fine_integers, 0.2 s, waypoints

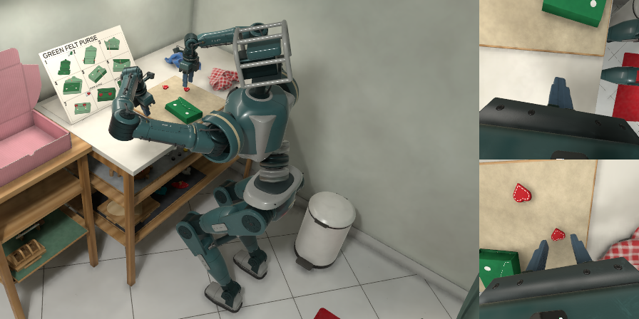R 515 -219 55, 1 0 -100, 18 -98 0, 44. L 438 146 98, -5 -33 -94, -99 15 0, 0. Base. Camera -572 1257 1154, 34 -69 -64, -82 -55 14
51486,-21916,5510,31262,2873,129,4398,43815,14587,9779,18717,-21696,3235,0,0,0,0

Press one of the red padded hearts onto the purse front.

51427,-21835,4910,31262,2887,130,4398,43813,14585,9776,18715,-21691,3227,19,18,-9,2
